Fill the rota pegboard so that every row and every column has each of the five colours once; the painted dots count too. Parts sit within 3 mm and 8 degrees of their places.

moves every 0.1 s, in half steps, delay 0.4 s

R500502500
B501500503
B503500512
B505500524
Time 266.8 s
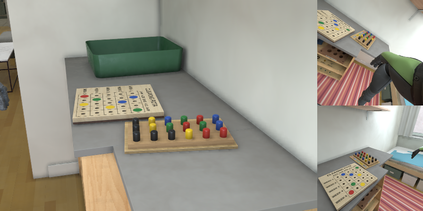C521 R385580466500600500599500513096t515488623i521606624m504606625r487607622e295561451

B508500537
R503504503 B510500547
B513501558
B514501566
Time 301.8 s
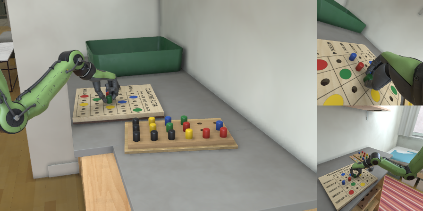C521 R449614576517598515574478563017t514529625i524561626m506561626r490541560e387602496

R531454476500516500500i500504499r500499504
R556466455500524500500
R577482440500532500500r500500502
R588494431500538500500
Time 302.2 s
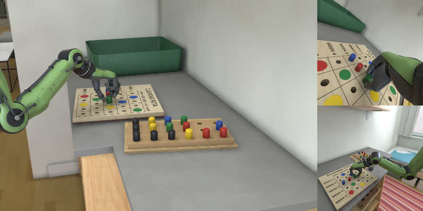C521 R450609575517598514576478561031t514524625i524569626m506569626r490540563e390601496

R592500427500538500500
R592502429500538498500
R592502429498538498500
R592500427498538500500
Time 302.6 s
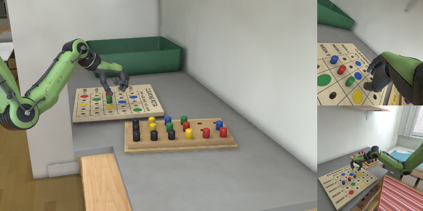C521 R462604566519598511586478547031t515524625i523570625m506570626r490540566e402596489

R590500427498538500500
R590502429500536498500
R592502429500536498500
R592502427500534498500
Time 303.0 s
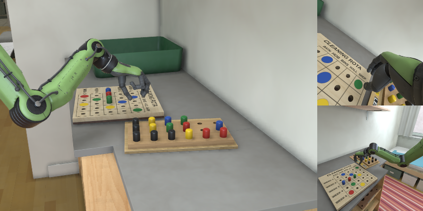C521 R481604551521598505595478522031t515524625i523570625m506570626r490540566e414588481

R592500427498532500500
R592500427498528500500
R590500429500524498500
R592502427500520498500
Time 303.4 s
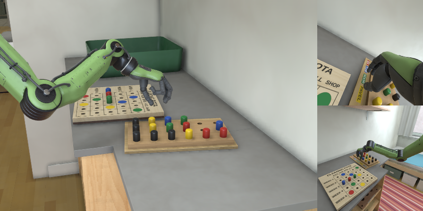C521 R500604536522598500598478497031t515524625i523570625m506570626r490540566e422580479

R590502427500516500500
R588502431498512500500
R581504436
R570508445
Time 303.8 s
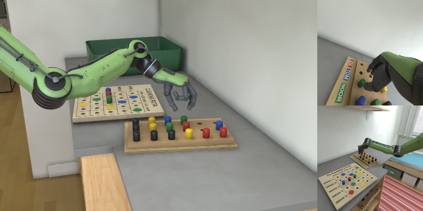C521 R520604521522598495595478478031t515524625i523570625m506570626r490540566e429573482

R554512455500498498500
R536516472500496498500
R520516486498494498500
R509512495
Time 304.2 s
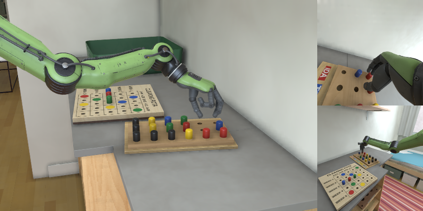C521 R537605506520598493593478471031t515524625i523570625m506570626r490540566e436564488

hold
R502504502500500500500
hold
hold
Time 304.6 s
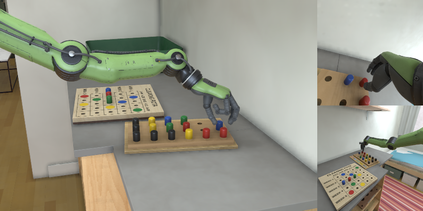C521 R544607501521598494594478474031t515524625i523570625m506570626r490540566e439559490

R502502502
hold
R502510502500498500500
R502524500500496500500
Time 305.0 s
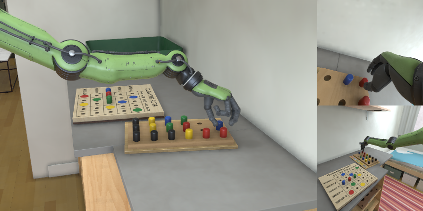C521 R544608501521597494594478474031t515524625i523570625m506570626r490540566e439559491

R504534501500494500500t500506500i500495500m500494500
R504536501500494500500
R502528502500494500500t500506500i500495500m500494500
R502518502t500505500i500495500m500495500
R502510502t500501499i500499500m500498499
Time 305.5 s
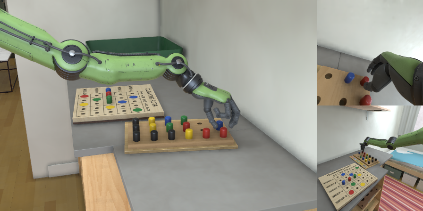C521 R544611501521598494595478476029t515525625i523569625m506569626r490540566e439559492

Rt500505498i500498499m500497498r500500499
Rt501510497i499496499m500496498r500500497
Rt501511497i499495498m500495498
R502498502r500500497
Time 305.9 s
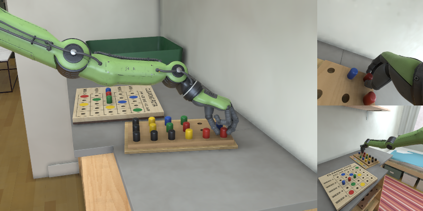C521 R544615501522597495595478479018t515531625i524564626m506563626r490540566e439559493

R502490502500502500500r500500497
R504472503500506500500
R502454502500510500500r500500497
R488444517500510498500
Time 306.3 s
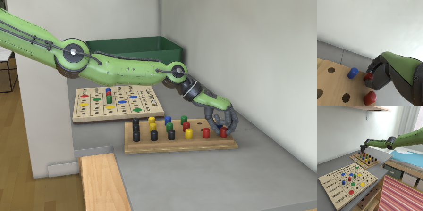C521 R544615501521598495595478479015t515532624i523563625m506562625r490540563e439559493

R465450538500508500500r500501497
R442464561500504500500
R426480575500498500500
R419494582500490500500r500501498
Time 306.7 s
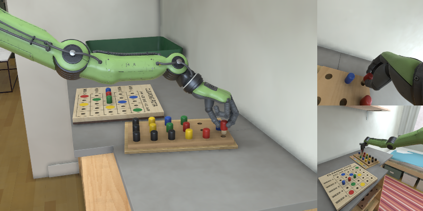C521 R542605503522597493593477473015t515532624i523563625m506562625r490540559e438560490

R418502584500484502500
R418506586500480502500
R418506588500476502500
R418506588500472500500
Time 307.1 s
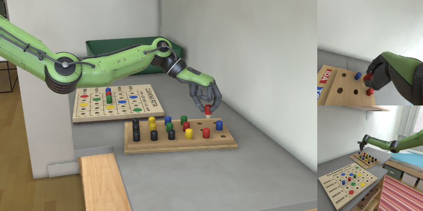C521 R527600517522597494594477476015t515532624i523563625m506562625r490542557e432569484

R418506588500470500500
R416506588500468502500
R418504588500468502500
R416506588500466500500
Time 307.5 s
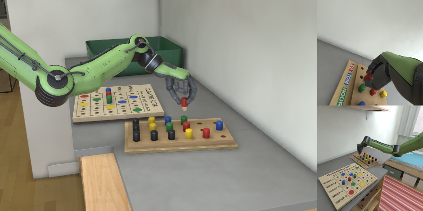C521 R512600532523597497597477490015t515532624i523563625m506562625r490542556e426577483

R416506586500464500500
R419510582500464500500
R423514581500466500500
R432524570502470500500
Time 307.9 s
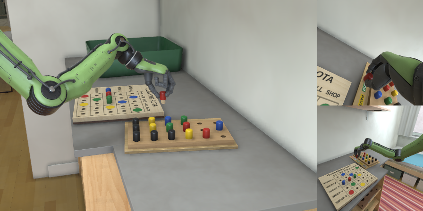C521 R495600549522597502597478513015t515532624i523563625m506562625r490542556e419584487

R447534553502476500500
R465536536500484500500
R481532520500490502500
R493524509
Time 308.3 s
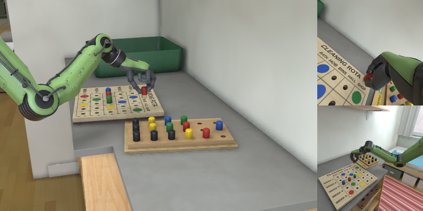C521 R480602564521597508591477536015t515532624i523563625m506562625r490542556e411591493

hold
R498506502
hold
hold
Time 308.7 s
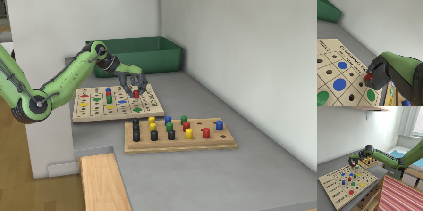C521 R475608568520598509588478543015t515532624i523563625m506562625r490542556e406594495

hold
R498508500
R498514500
R498516500
R498514502500498500500t499510497m500496499r500501500
R498514502
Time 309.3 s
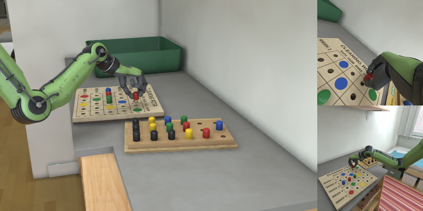C521 R475609568520598510588478543015t515532624i523563625m506562625r490542556e406594495

R500514502
R500510502
hold
Rt502509497i500496499
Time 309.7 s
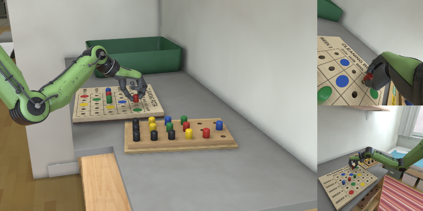C521 R475611568520598510587478544015t514532624i523563625m507562625r490543556e405595494

hold
R498504502
R498510502
R500514502500498498500t500507499i499497500m499496499
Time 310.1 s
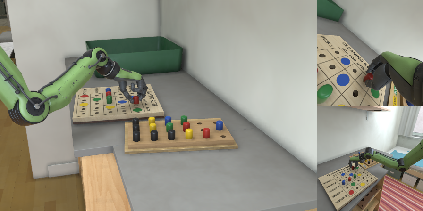C521 R475612568520598510587478544015t515533624i524563625m507562625r490543556e405595494

R500516502t500502500i500499500m500499500
R498512502t500499500i500501500m500501500
Rt500498500i500502500m501502500
R498502502t500497500i500503500m500504500
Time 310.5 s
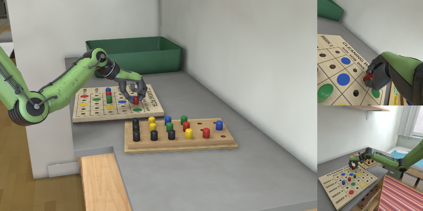C521 R475614568520597510587478544015t515532624i524563625m506562625r490543556e404595493

R500494502t500496500i500504500m500504500
R502480500500504500500t500495500i500504500m500505500r500498504
R509462495500508500500t500496500m500504500r500499505
R520454485500514500500t500497500r500499505
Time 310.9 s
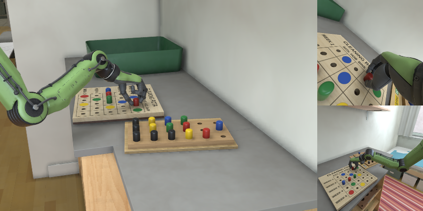C521 R475614568520597510587478545021t515530624i524566625m507565625r490543556e404595493

R545462466500522500500r500499506
R567478448500528500500
R581490436500532500500t500499500r500499504
R585498435500532500500
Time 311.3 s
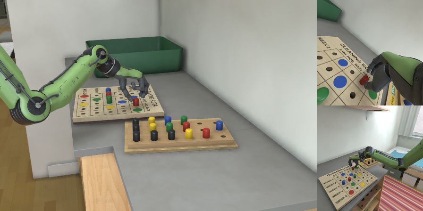C521 R477607566520597509589477540029t515525624i524569625m507570625r490542561e407593494

R586500433498530500500
R585502435498530500500
R586502433500528498500
R586502433500526498500
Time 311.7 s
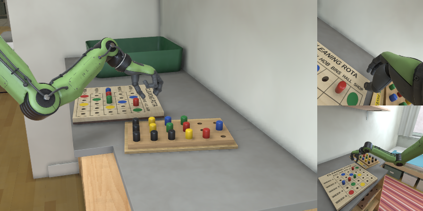C521 R495604552522598504596478518030t515524624i524569625m507570625r490540566e416587489

R586500431500524498500
R586500431500524500500
R586502433500520500500
R584502432498516500500
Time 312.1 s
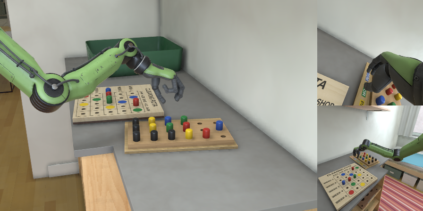C521 R510604540522598500597478501031t515524624i524569625m507570625r490540566e424580488

R579502436498512498500
R572504441500508498500
R561510452
R547512462
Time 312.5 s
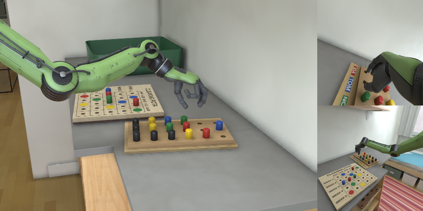C521 R528604526521598497597478487031t515524624i524569625m507570625r490540566e431571490

R529514476
R516516488
R506512497498498500500
hold
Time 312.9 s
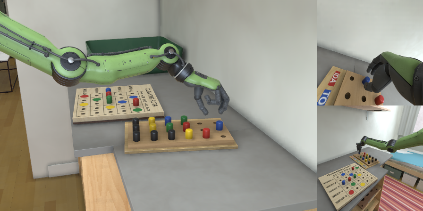C521 R541606516522598496596478483031t515524624i524569625m507570625r490540566e437562494

hold
hold
hold
hold
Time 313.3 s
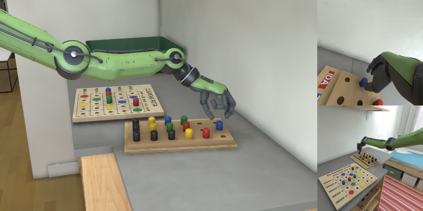C521 R543607514522598496596478484031t515524624i524569625m507570625r490540566e438560496

R504502501
R504502501500500500500
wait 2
R501518504500498500500
R501534504500496500500t500503500i500497500m500495500
R504540503500494500500t500504500i500496500
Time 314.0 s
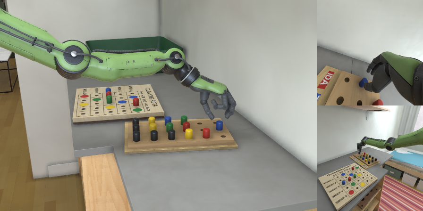C521 R543607514522598496596478484031t515524624i524569625m507570625r490540566e439560496

R504532501i500496500m500495500
R502522502500496498500t500503500i500496500m500495500
R502514502t500503500i500496500m500496500
Rt500503500i500496500
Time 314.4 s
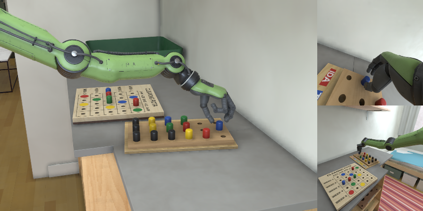C521 R543612514522598497597478487025t515526624i524567625m507566625r490540566e439560497

Rt500503500
Ri499500500m500498499
R502502502t501506498i499498499m499495498r500500497
R502494502500502500500t501508498i499497499m499494498
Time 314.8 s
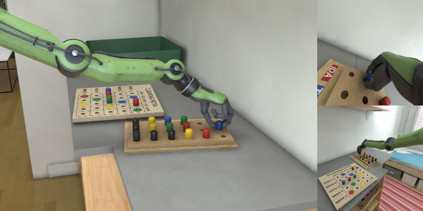C521 R543615514523597497597477489018t515529624i524562625m507562626r490540566e439560498

R502484502500504500500m500495498r500500497
R502466502500506500500t500509498i500495499m500495499r500500497
R497452504500508500500r500500497
R478448513500510500500r500500497
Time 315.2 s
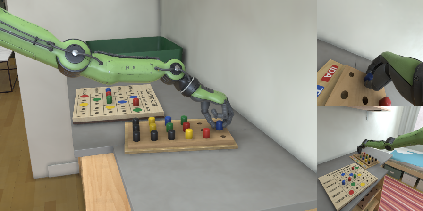C521 R543614514522597497597477488016t515530624i523562625m506561625r490540564e439560498

R450454526500510500500t500510498m500495498r500500497
R424470540t501510497m500494497
R407484548t501511497r500501497
R400498551500498502500t501510497m500495498
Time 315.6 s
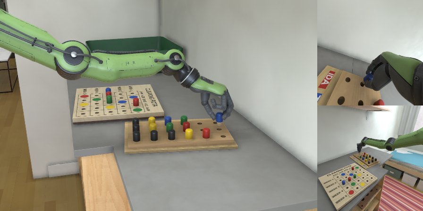C521 R541605515522597496596477483015t515531624i524561625m506560626r490540560e438562494

R400502551500494502500
R400506553500488502500t500511497r500501499
R400506553500484502500
R398506555500480502500
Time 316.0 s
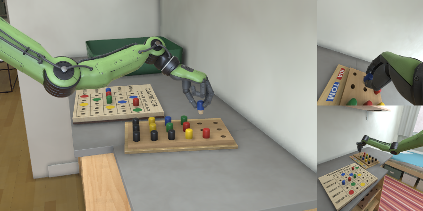C521 R524600523523597495595477481015t515531624i524561625m506560625r490541557e430572485

R398506555500476500500
R398508555500472500500
R398508553500470502500
R398506555500468502500
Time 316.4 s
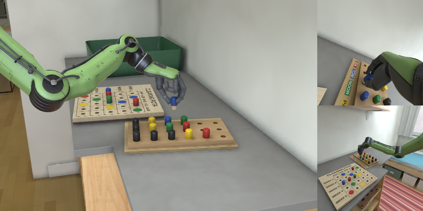C521 R500600534523597498597477493015t515531624i524561625m507560625r490542556e423579479

R396506555500466502500
R396506555500464500500
R396506553500464500500
R396506553500462500500
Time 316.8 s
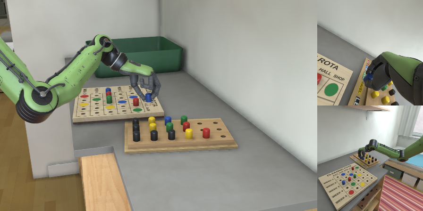C521 R482600542523597502597477511015t515531624i524561625m507560625r490542556e415585476

R398508551500462502500
R403514550500464502500
R411520545500466500500
R429528537500472500500
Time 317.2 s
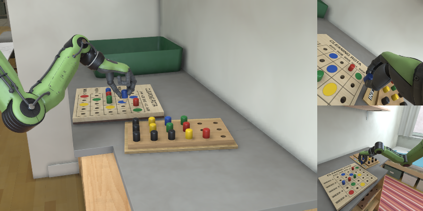C521 R462600552521597508591477535015t515531624i524561625m507560625r490542556e404593477

R446534527500480500500
R467536518502488502500
R483530510500494500500
R494520503500496500500
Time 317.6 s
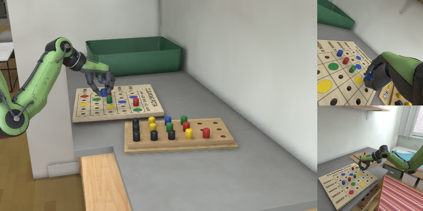C521 R444603560519597512580477556015t515531624i524561625m507560625r490542556e390600482

hold
hold
hold
hold
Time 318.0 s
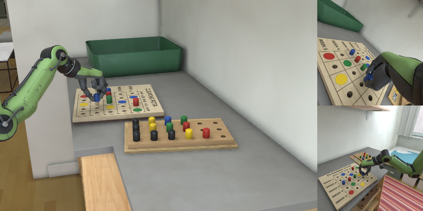C521 R440608562518597514576478561015t515531624i524561625m507560625r490542556e384602482

hold
R496502501
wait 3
R498508502
R498512502
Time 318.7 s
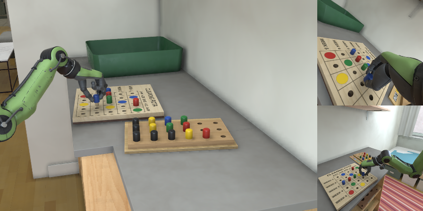C521 R440608562518597514576478561015t515531624i524561625m507560625r490542556e384602482

R498514500
R498514500
R498514502500498500500
R498514502
R498510502
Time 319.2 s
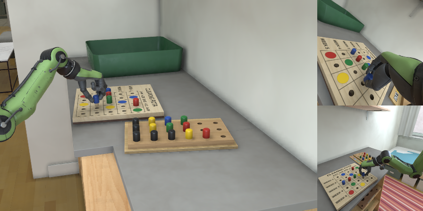C521 R440610563517597514576478561015t515531624i524561625m507560625r490542556e383602481

hold
hold
R500510502
R500516502t501508498i499497499m500496498r500501500
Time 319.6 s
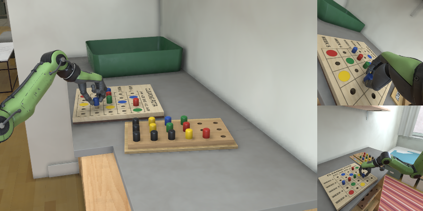C521 R439612562517597514575478562015t515531624i524561625m507560625r490542556e382602480

R498516502t500503500i500499500m500499500
R498510502t500499500i500501500m500501500r500499500
Rt500498500i500502500m500502500r500499500
Rt500497500i500504500m500503500
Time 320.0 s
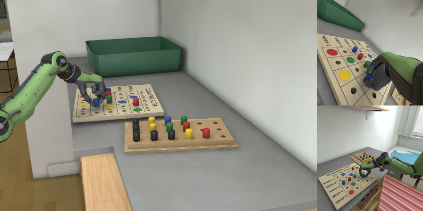C521 R440614562517598514575478562015t515531624i524561625m507561625r490543556e382602480

R498492500t500496500i500505500m500504500
R500478498500502500500t500495500i500506500m500508500r500499504
R511462493500508500500i500505500m500506500r500499505
R526454483500516500500r500499505
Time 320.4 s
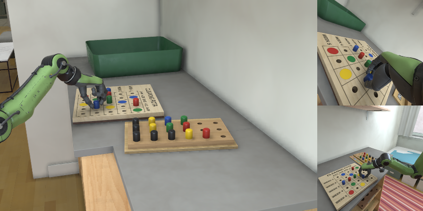C521 R440614563517598514575478562020t515528624i524563625m507563626r490542556e382602480

R553464467500526500500r500499506
R575480451500534500500
R587494441500538500500r500500504
R587498441500538498500
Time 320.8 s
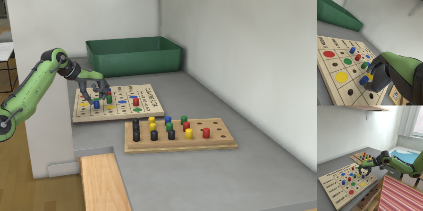C521 R442607561518597513579478558031t514524624i524569625m507570626r490541561e387601480

R586500443498538498500
R586502443498540500500
R586502443500540500500
R584502445500538498500
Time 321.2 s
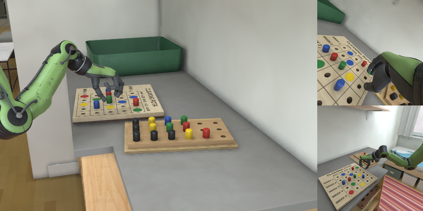C521 R461604548521597508592478533031t514523624i524570625m507570626r490540566e402593472

R584502445498538498500
R584502443498538500500
R588502441500540500500
R591502439500538498500
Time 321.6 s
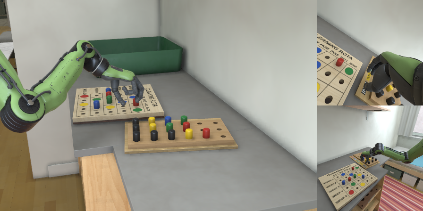C521 R477604537522597503597478510031t514523624i524570625m507570626r490540566e412585468

R593502440500534498500
R593500438498530498500
R593502438498528500500
R591502437498522500500
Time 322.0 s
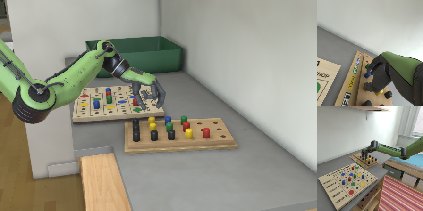C521 R495604525522598496596478483031t514523624i524570625m507570626r490540566e420579470

R588504441500516498500
R580506444500510498500
R567508452
R553512465
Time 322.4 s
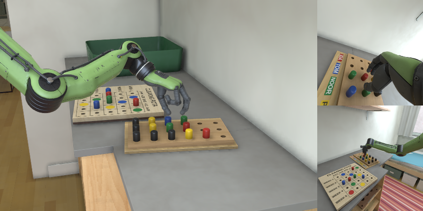C521 R514604512520598492591478464032t514523624i524570625m507570626r490540566e427573474

R535516478
R520516488
R506512497
R502506500
